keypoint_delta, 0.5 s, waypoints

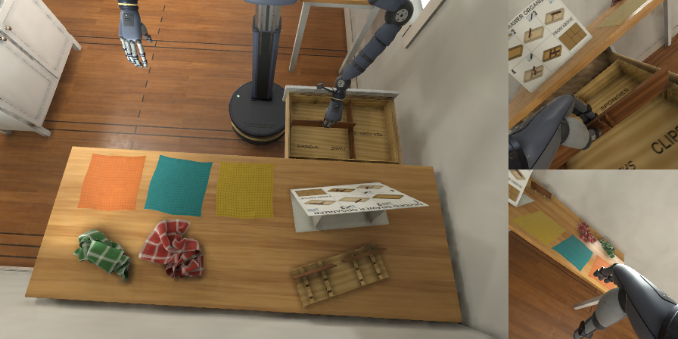R -396 705 689, 0 100 0, -6 0 -100, 96, tips 15 -12 123, 21 106 124, 4 106 125, -13 107 122, -28 104 102. L 389 1103 611, -6 100 -7, 15 7 99, 0, tips 15 -38 124, 23 -54 125, 6 -52 125, -10 -43 56, -22 -42 51. Base. Camera 1202, 1 95 30, 100 -1 0

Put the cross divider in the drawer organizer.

R500500500500501500500500500t500500500 L505511501493499500493499500t504464481i496519490m499518489r500500500l500500500 B500500500
